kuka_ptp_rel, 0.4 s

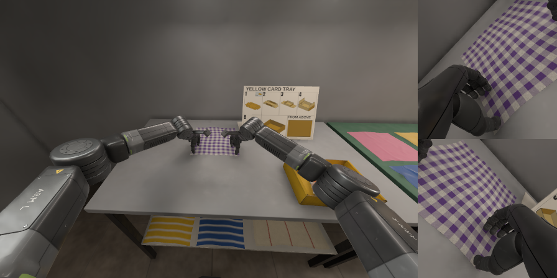R joints 75 22 -69 66 49 -63 34, 672 -112 861, 0 0 -100, 98 18 0, 48, tips 15 15 125, 21 78 125, 4 78 125, -13 79 122, -27 81 109. L joints 88 21 -95 65 63 -52 45, 675 96 861, 0 0 -100, -99 17 0, 48, tips 15 -15 125, 21 -78 125, 4 -78 125, -13 -78 122, -28 -81 109. Torso joints 257. Base. Head 2 34. Camera 119 3 1359, 78 3 -62, 4 -100 0

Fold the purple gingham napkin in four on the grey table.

R: PTP_REL {A1 -0.25, A2 -0.13, A3 -0.05, A4 -0.24, A5 -0.18, A6 0.30, A7 0.01}
L: PTP_REL {A1 -0.54, A2 -0.20, A3 -0.07, A4 -0.40, A5 -0.38, A6 0.46, A7 0.09}
L: GRIP(48.0)
